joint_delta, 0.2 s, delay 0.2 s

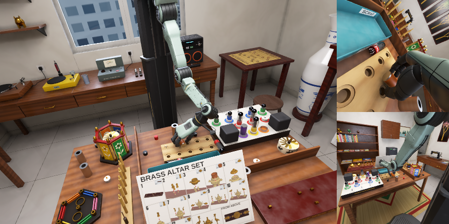R joints 15 27 55 -43 -99 82, 520 -258 47, -35 -2 -93, -22 -97 11, 43, tips 19 25 149, 31 88 150, 8 88 150, -13 48 80. Torso joints 718. Base. Camera 1174 -711 818, -71 42 -56, 56 82 -10

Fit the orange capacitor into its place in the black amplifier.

R501499499501503501499t500500500m500501500r500500500 B500500500
